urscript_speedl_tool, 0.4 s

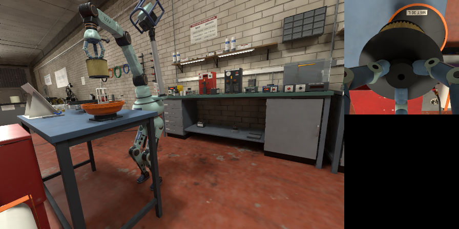R -440 -213 873, 0 100 0, 36 -1 -93, 33, tips 0 -25 145, 21 12 145, -21 12 145. Base. Camera 1008, -1 18 98, 100 7 0

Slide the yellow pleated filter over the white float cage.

speedl(in_tool([0.024, 0.129, 0.029, 0.00, 0.00, -0.20]), a=5)
rq_move(223)
set_thumb([0.000, 0.000, 0.000])
set_index([0.000, 0.000, 0.000])
set_middle([0.000, 0.000, 0.000])
set_base([0.000, 0.000, 0.000])
